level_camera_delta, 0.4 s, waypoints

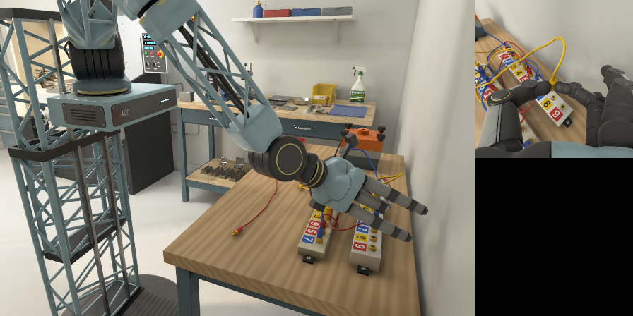R 300 329 625, 83 48 30, 34 -1 -94, 5, tips 0 -17 158, 30 94 176, 0 11 162, -30 95 177. Base. Camera 1350, 0 35 94, 100 0 0

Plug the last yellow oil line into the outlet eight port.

R509540503501501498495t500516489i500499500m500474482r500499500 B500500500
